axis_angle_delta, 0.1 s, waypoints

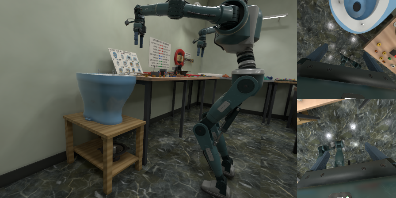R 348 -296 1025, 0 0 -100, 0 -100 0, 110. L 553 393 1021, 0 0 -100, 39 -92 0, 110. Base. Camera -119 1210 846, 56 -81 -18, -81 -58 5

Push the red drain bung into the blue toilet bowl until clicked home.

right position: 0.0 0.0 0.0
left position: 0.0 -0.1 0.0; rotation: 0.13 -0.82 -0.55 0.6
base: 2.4 -2.0 -6.8
